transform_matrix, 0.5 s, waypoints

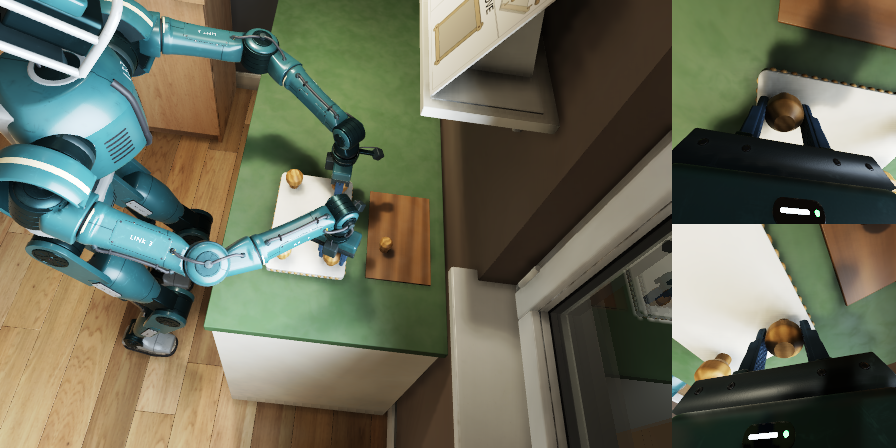R 592 -94 46, 1 0 -100, 95 -30 1, 44. L 590 125 46, 0 -1 -100, -4 -100 1, 44. Base. Camera 536 -688 1165, 4 52 -85, 99 9 11
right matrix: 0.303 0.953 0.007 0.592 0.953 -0.303 0.002 -0.094 0.004 0.006 -1.000 0.046; gripper: 0.044
left matrix: 0.999 -0.037 0.003 0.590 -0.037 -0.999 -0.009 0.125 0.003 0.009 -1.000 0.046; gripper: 0.044
base: 0.000 0.000 0.000

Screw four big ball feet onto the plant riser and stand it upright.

right matrix: 0.321 0.947 0.011 0.594 0.947 -0.321 0.001 -0.094 0.005 0.010 -1.000 0.046; gripper: 0.060
left matrix: 0.999 -0.054 0.000 0.589 -0.054 -0.999 -0.008 0.125 0.000 0.008 -1.000 0.045; gripper: 0.060
